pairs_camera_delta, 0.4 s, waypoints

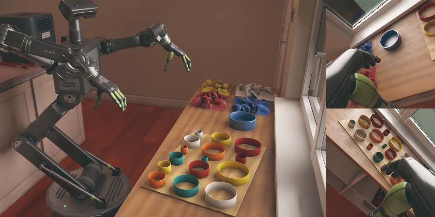R -219 -9 1317, 1 92 38, 99 4 -12, 96, tips 15 -12 123, 21 106 124, 4 106 125, -13 107 122, -28 104 102. L 69 -201 1641, 1 92 38, -99 -4 12, 96, tips 15 12 123, 21 -106 124, 4 -106 125, -13 -107 122, -28 -104 102. Base. Camera 728, -1 -92 -38

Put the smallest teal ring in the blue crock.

R: position x=-1 y=-2 z=+2 | L: position x=-1 y=-2 z=+2 | base forward=+4 left=-6 turn_left=-0.5
